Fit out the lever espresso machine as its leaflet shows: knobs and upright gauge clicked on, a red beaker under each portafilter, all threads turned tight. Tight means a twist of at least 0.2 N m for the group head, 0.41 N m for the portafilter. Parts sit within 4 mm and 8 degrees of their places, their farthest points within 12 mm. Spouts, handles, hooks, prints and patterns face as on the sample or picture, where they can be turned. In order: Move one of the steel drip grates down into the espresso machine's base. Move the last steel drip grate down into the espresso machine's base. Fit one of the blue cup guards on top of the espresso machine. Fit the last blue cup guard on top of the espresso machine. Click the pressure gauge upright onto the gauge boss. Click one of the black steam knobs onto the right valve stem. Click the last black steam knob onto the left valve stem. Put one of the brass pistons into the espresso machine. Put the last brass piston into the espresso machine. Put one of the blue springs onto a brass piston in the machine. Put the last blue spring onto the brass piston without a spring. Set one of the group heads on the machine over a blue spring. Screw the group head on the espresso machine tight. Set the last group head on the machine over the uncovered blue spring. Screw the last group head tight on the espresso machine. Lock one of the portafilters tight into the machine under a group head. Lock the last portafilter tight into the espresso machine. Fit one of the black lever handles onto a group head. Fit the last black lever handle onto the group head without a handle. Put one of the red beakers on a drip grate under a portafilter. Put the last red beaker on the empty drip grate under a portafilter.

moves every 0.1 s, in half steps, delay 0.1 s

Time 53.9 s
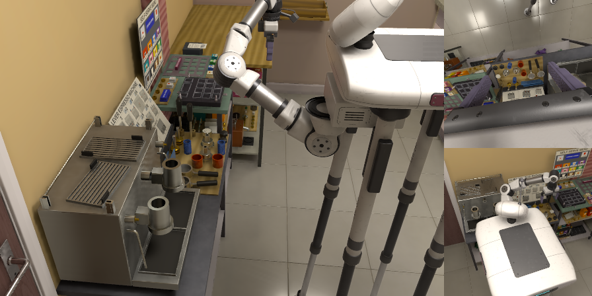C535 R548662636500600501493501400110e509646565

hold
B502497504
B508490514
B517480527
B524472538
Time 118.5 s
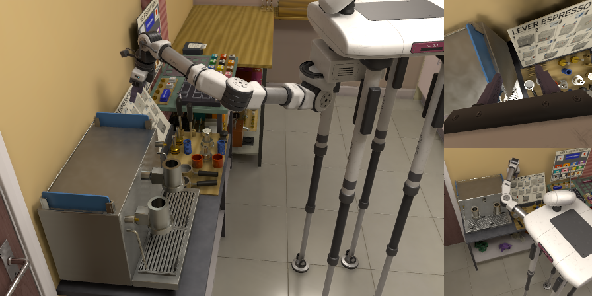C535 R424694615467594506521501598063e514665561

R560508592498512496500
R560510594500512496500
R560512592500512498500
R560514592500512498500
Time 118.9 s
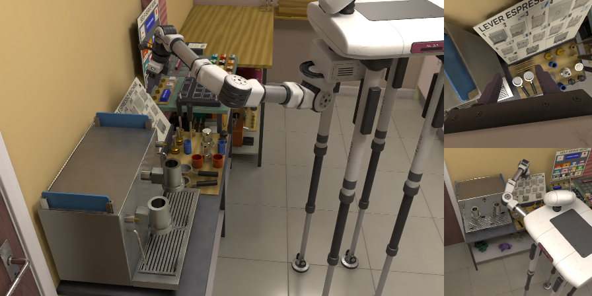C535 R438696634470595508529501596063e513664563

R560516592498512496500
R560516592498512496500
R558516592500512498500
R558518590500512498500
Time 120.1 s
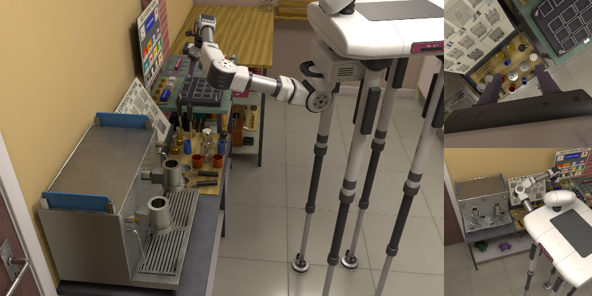C535 R477706692477596514554501584063e503663594

R542504563
R527502544502502500500
R515502521
R506500506500502500500
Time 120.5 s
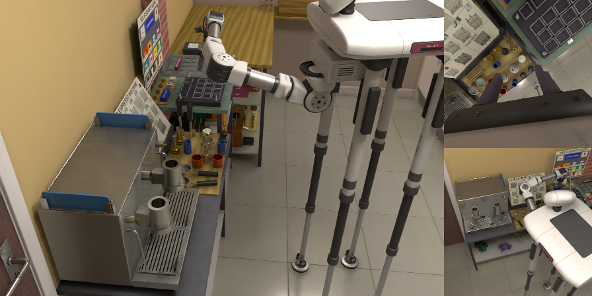C535 R485707704478597515556500583063e502663606

R500500500
hold
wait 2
R500502500
R500510500e498514500
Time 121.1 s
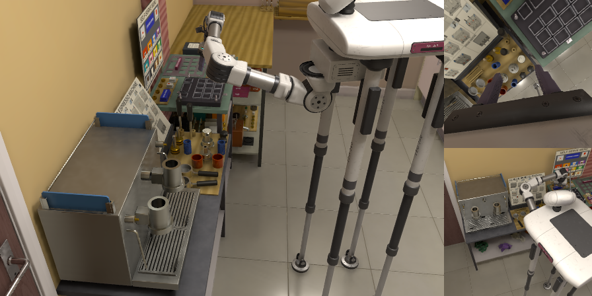C535 R485707705478597515557500582063e502663606

R500520500e498526500
R500532500e500534500
R500540500e500540500
R500550500e500544498
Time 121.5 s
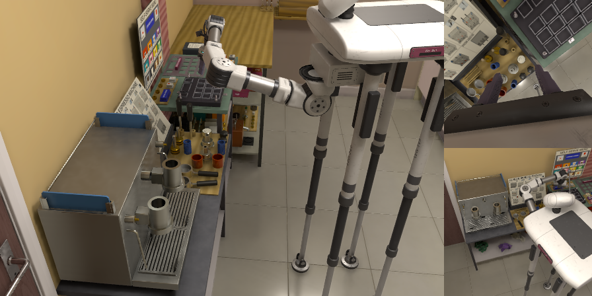C535 R485712705478597515557500582063e502667606

R500552500e500546498
R500550500e500548498
R500546500e500548500
R500544500e500546500
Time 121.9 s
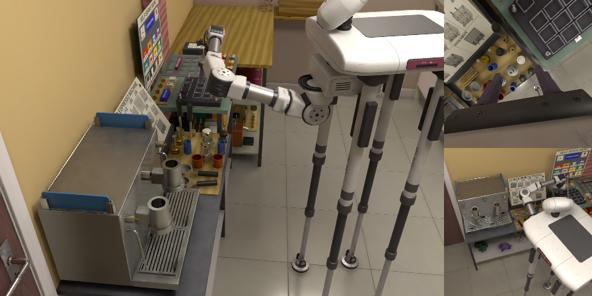C535 R485723705478597515557500582063e502677606

R500544500e500544500
R500544500e500544500
R500544500e500544500
R500544500e500544500
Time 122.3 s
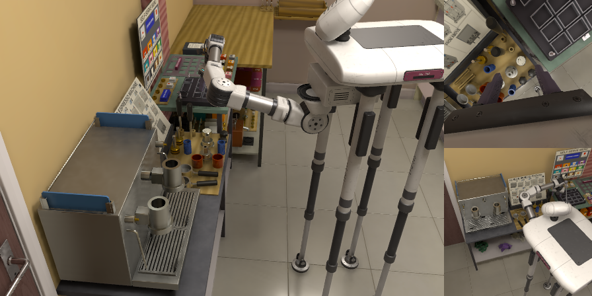C535 R485733705478597515557500582063e502687606

R500544500e500544500
R500544500e500544500
R500542500e500544500
R500542500e500544500
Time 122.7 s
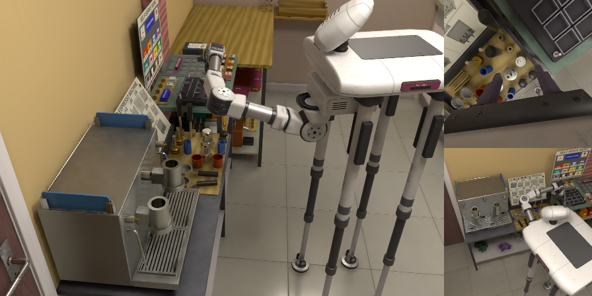C535 R485742705478597515557500582063e502696606

R500542500e500544500
R500544500e500544500
R500544500e500544500
R500544500e500542500
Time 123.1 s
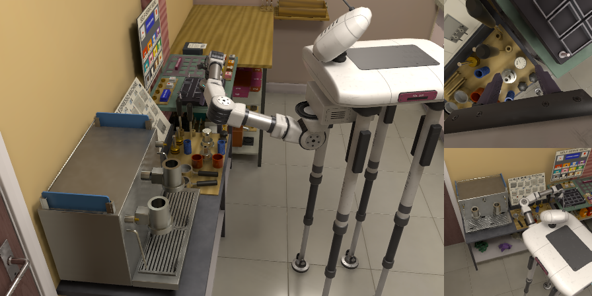C535 R485752705478597515557500582063e502706606

R500536500e500538500
R500526500e502534500
R500516500e502522500
hold
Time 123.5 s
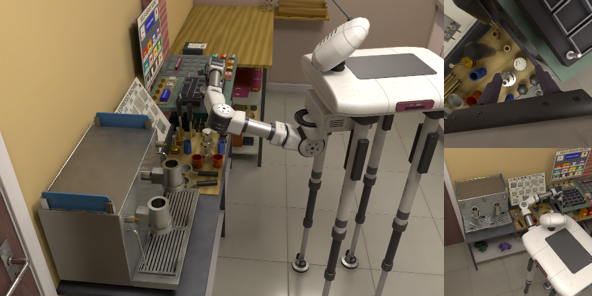C535 R485759705478597515557500582063e502714606

hold
hold
hold
hold
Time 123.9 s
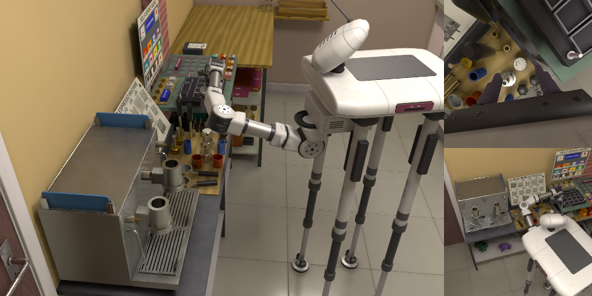C535 R485759705478597515557500582063e502715606

R508490495
R519482487
R525494482
R523518481
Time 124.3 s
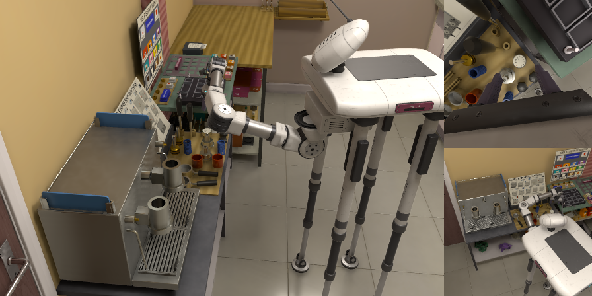C535 R488757703478597515557500582063e502714605

R513548491
R498568502
R481582513
R471588520
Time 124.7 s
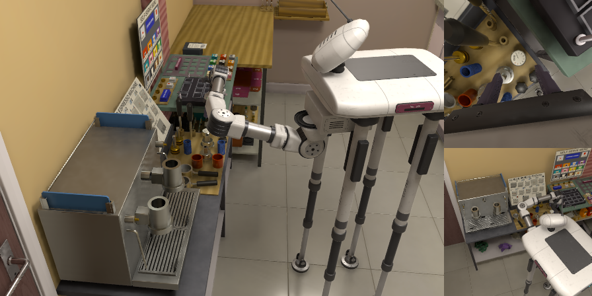C535 R489767702478597514557500582063e502717602

R477574517500498500500
R489552509
R496526502
R498510500
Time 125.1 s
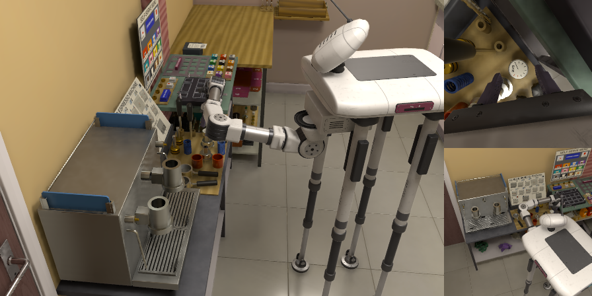C535 R485781705479597514556500583063e500724605

hold
hold
R498520500500506500500
R498542500502510500500
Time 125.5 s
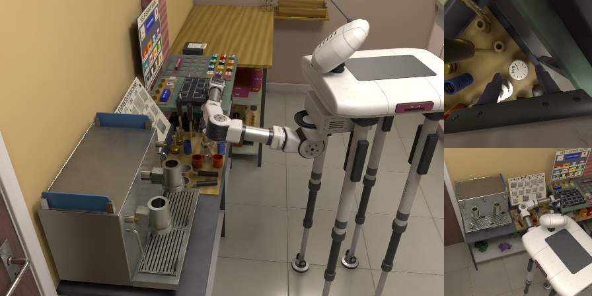C535 R485782705478597515557500582063e500725605

R498554500502508498500
R498550500500506500500
R500544500
R500536500
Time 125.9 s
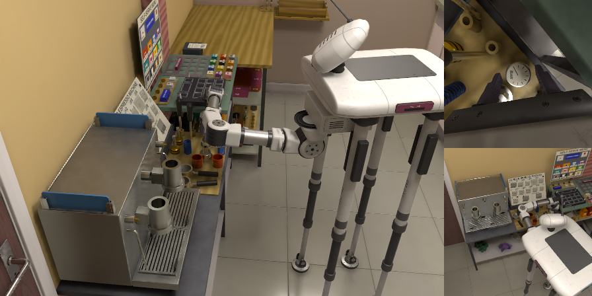C535 R485793705480597516561500579063e499730604

R500522500
hold
hold
R500500500500500500460
R500500500500500500460
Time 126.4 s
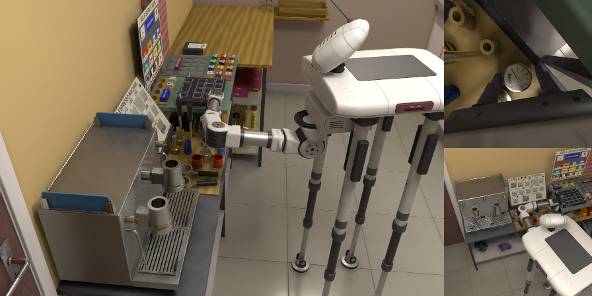C535 R485796705480597516561500579063e498733605

R500500500500500500460
hold
hold
R500500500500500500460
R500500500500500500490
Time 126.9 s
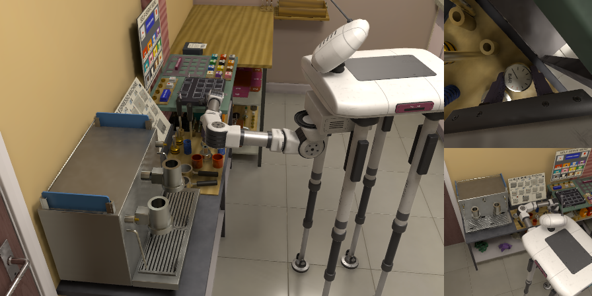C535 R485796705480597516561500579047e498733605

R500500500500500500490
R500500500500500500490
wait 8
R500476500
R500454498
R499440490500496502500
R495440478502488502500
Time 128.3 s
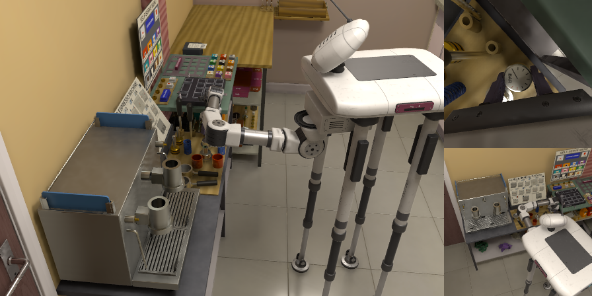C535 R485790704479596516561500579047e499730604

R491436451504478506500
R487434427505468512500e514462433
R486436411507460514500
R484442405509458515500
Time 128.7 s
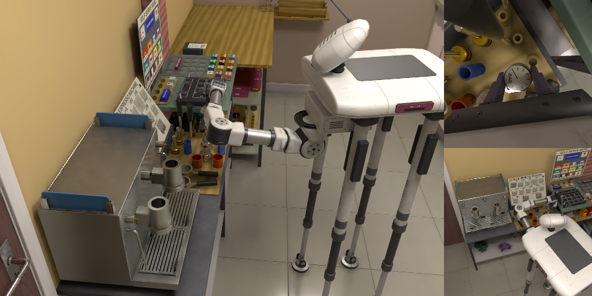C535 R483777692470594515545500589047e501723595

R484446401511458517500
R486448399513458517500
R486450399513458517500
R486452399515458517500
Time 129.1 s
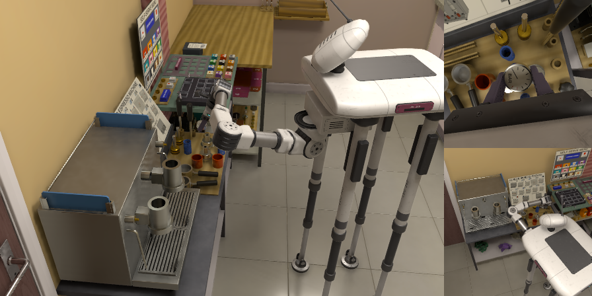C535 R479765671455589512516495599047e507715576

R487454397517458519500
R489456395519460519500
R491456395519462519500e560504414
R491456395521462519500
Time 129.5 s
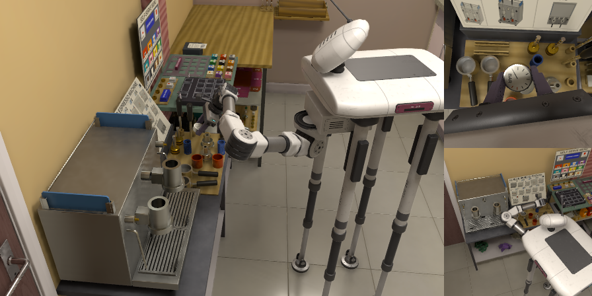C535 R476756649441580508488482598047e519711557

R493458395523464519500
R495458395523466519500
R497458396523466519500
R497460394525468520500
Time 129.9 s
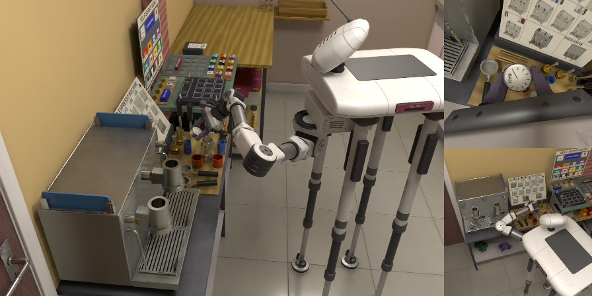C535 R475747627429570504467463587047e534715539

R499460394525470522500
R499460394527470522500
R501462394529472522500
R501464392529474522500
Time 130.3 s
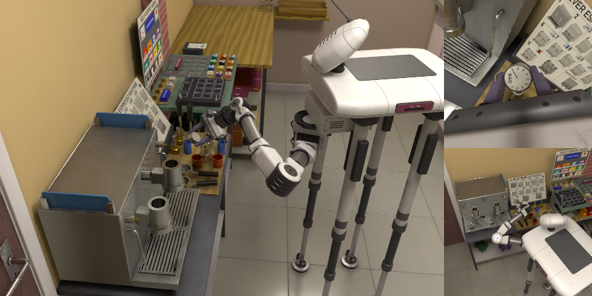C535 R474738605419558499457441568047e552724525

R501464392529474522500
R499464394531474522500
R497468392533476524500e579576485
R495470391533478524500
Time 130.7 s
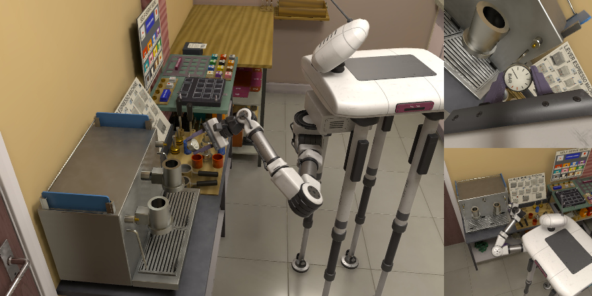C535 R474730582411546495457421544047e571739517

R491474391535480524500
R485478391534480526500
R479484392536480528500e529590516
R469488394538482530500e515586521
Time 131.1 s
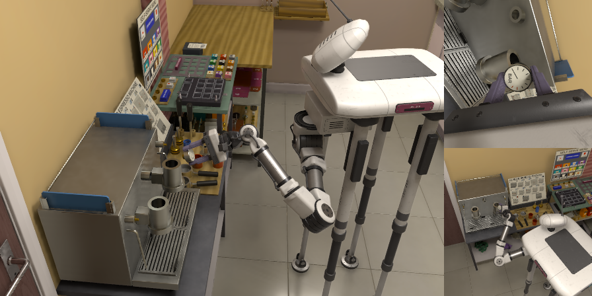C535 R471725558405530491469406516047e583758517

R454496399540484531500e494586526
R444506408540486529500e474584530
R436512428534490526500e462568530
R435514448527492522500e456550527
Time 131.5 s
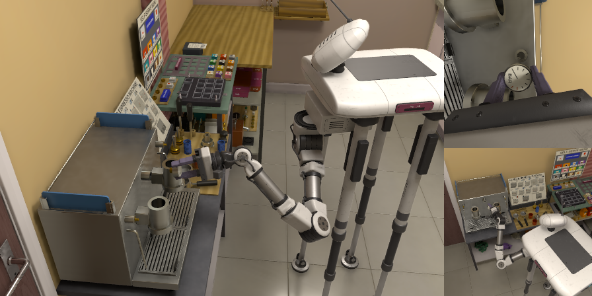C535 R460725538402513487489402485047e583776522

R446510472515496513500
R460504493506498506500
R480500503
R492498503
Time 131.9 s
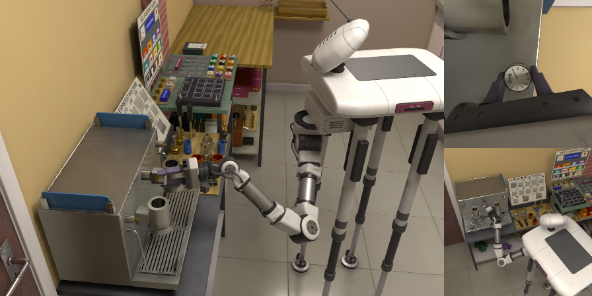C535 R450726532401506486498403475047e575783526

hold
hold
R492494503
R484490507
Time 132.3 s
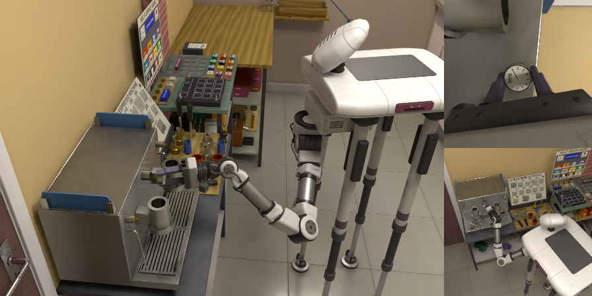C535 R450726532401506486498403475047e574782526

R478492507
R478496505
R480500503
R484500503e490490497
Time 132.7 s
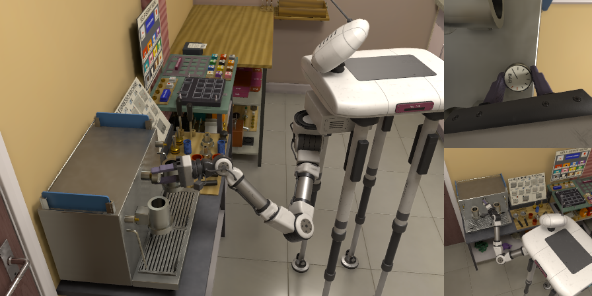C535 R445725534401506486497403475047e570781526

R490498499e496492496
R496498500
hold
hold
R484500503
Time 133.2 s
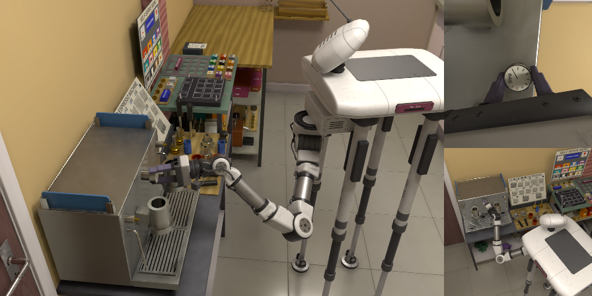C535 R443725534401506486497403475047e569780526

R476500502
R488498501
R500498500
R502498500
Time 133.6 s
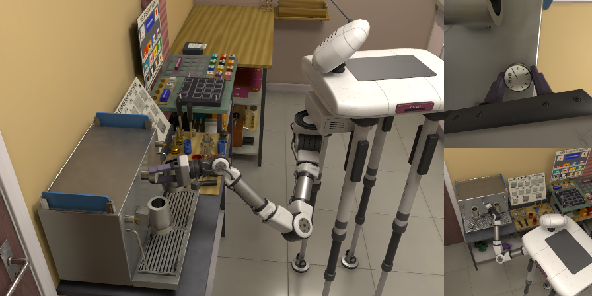C535 R443725534401506486497403475047e568780526

hold
hold
R488498501
R476498502
R466498504e476486500
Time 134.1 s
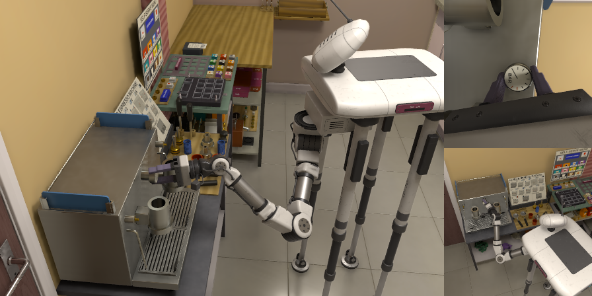C535 R443725534401506485497403475047e568780526

R460498503
R498502500500500500500
R496504500500500500500 B500500500
hold
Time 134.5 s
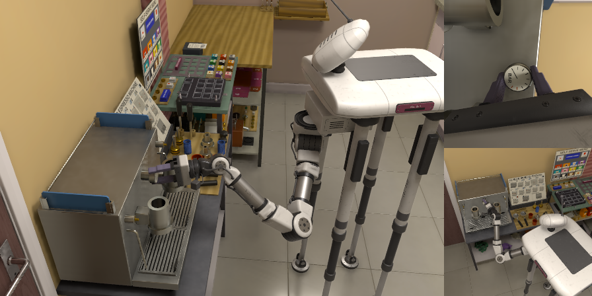C535 R443725534401508485496403475047e568779526

hold
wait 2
R498500502
R498498502500502502500
hold
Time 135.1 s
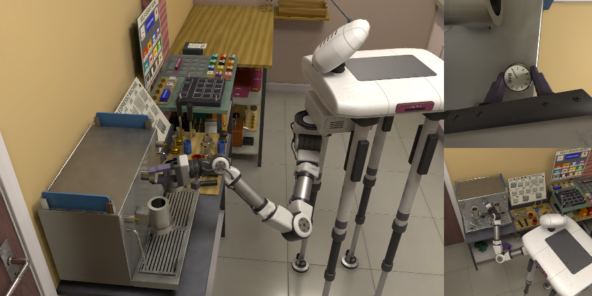C535 R443725534401508485496403475047e568779526

R500498500
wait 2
R496498502
R494500502500500500513
hold
R494500502
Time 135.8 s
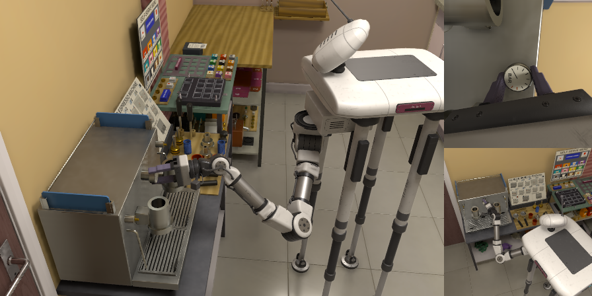C535 R443725534401507486496403475050e568779526

hold
R504500500
R524498504e518500495
R546498509498500498494e535502492
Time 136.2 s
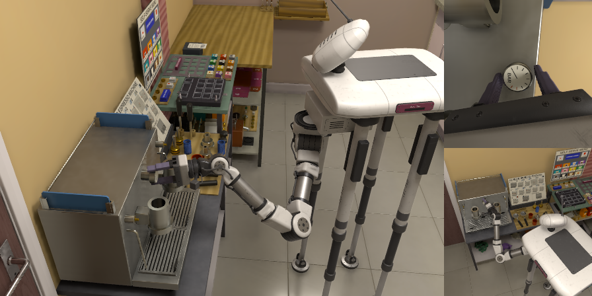C535 R443725534401507486496403475060e568779526

R569502520493502488500e547490487
R582510535487502477500e553472479
R585516554482504467500e550450473
R578524571478508461500e536434472
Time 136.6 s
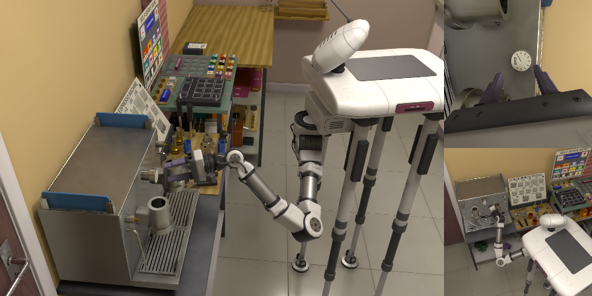C535 R458726540403517486486403482054e577777523

R569528587477510458500e520424473
R558532594479510459500e497418478
R548530599480512461500e475416484
R542530603482512463500e459416489
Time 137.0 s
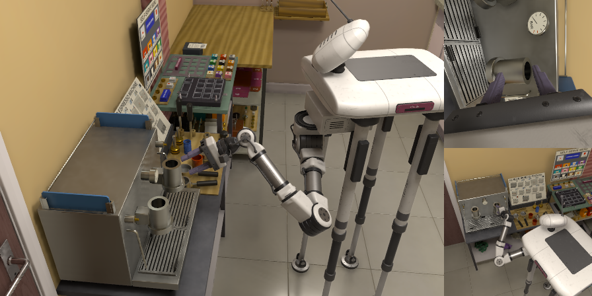C535 R472732558410542487458409499054e582763518

R537530607484514465500e446416497
R531530606484514467500
R527530606486514469500
R525530606488514469500
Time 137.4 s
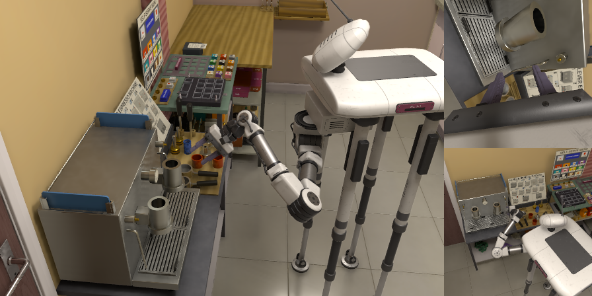C535 R480739580422561488438423515054e571745517

R525528608490516469500e412424532
R523528608490516471500e423406539
R521530608490518471500e425410547
R521530608492518471500
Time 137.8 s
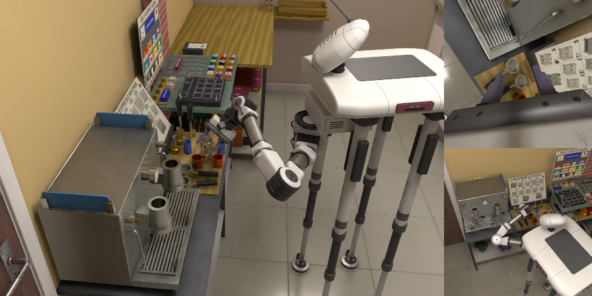C535 R486745602435576490425440529054e553728524

R519530607494518472500
R519530607494518474500
R519530607494518474500
R519530607494518474500
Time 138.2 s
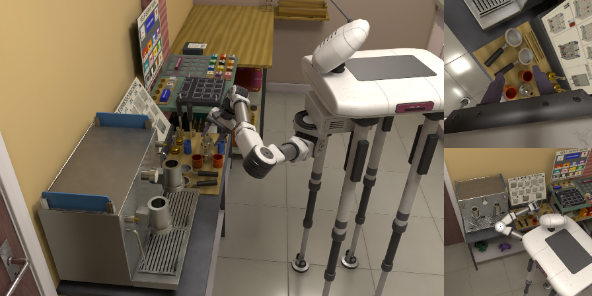C535 R490752625451587493420458542054e534716539

R519532607496518474500e420494591
R519532607498520474500e426506591
R517534605500520476500e436510592
R517534605500520476500e442516592
